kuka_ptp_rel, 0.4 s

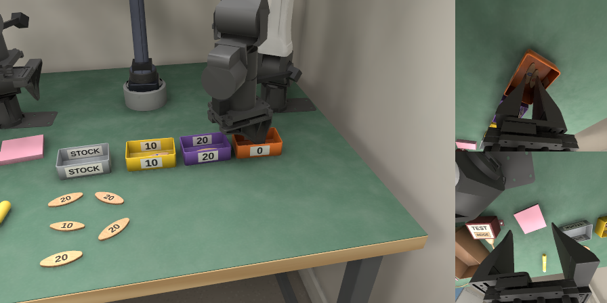R joints 26 -24 126 78 89 26, 163 -227 108, -1 1 -100, 0 100 1, 75. L joints 31 -4 132 53 91 -39, 239 227 23, -1 2 -100, 94 35 0, 19. Camera 882 70 432, -82 12 -55, 14 99 1

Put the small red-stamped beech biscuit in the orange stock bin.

L: PTP_REL {A1 0.00, A2 -6.42, A3 -6.44, A4 11.27, A5 0.14, A6 0.01}
L: GRIP(40.2)
